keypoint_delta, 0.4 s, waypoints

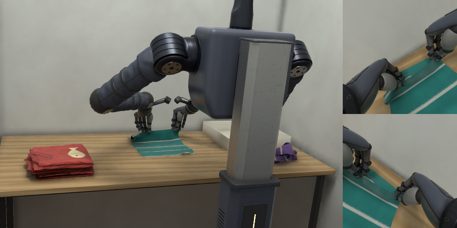R 57 544 1890, -22 97 6, -44 -15 89, 0, tips 15 38 126, 22 52 126, 3 53 126, -13 47 122, -27 49 109. L -65 546 1837, 16 97 19, 26 14 -95, 0, tips 15 -39 126, 21 -54 126, 3 -50 127, -12 -47 122, -28 -49 109. Base. Camera 610, 2 24 97, 100 -7 0

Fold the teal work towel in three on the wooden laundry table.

R516478464488497519488493519t501518494i498489496m501494497r500500500l500501500 L513476463495497523495493522t501481493i499510497m501506497r500500500l500500500 B500500500
